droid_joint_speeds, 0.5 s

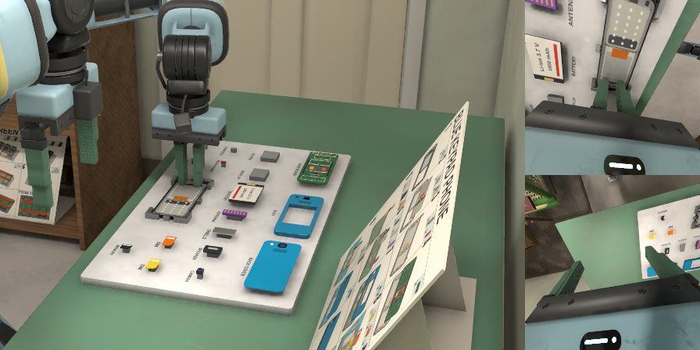R joints 151 48 -89 123 -62 98 -103, 387 -191 1018, 0 0 -100, 0 100 0, 110. L joints 130 52 -102 130 -90 82 -13, 402 203 829, 0 0 -100, -100 0 0, 15. Torso joints 323. Base. Camera 832 -1027 1468, -22 87 -44, 97 25 1

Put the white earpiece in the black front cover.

[0.00, 0.00, 0.00, 0.00, 0.00, 0.00, 0.00, 0.00, 0.00, 0.00, 0.00, 0.00, 0.00, 0.00, 0.01, 0.73, 0.000, 0.000, 0.000, 0.000]
